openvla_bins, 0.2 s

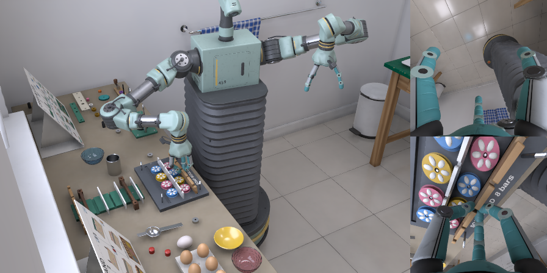R -91 134 1847, 7 81 58, 89 -32 33, 3, tips 0 -15 146, 5 4 145, -5 4 145. L 468 -220 1814, 1 82 57, -79 35 -50, 142, tips 0 82 147, 71 -41 147, -71 -41 147. Base. Camera 1200, -1 -83 -56

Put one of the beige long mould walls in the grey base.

127 129 127 127 126 131 18 128 128 128 128 128 128 128 128 128 128 128 128 128 128 128 255 128 128 128 128 128 128 128 128 128 128 128 128
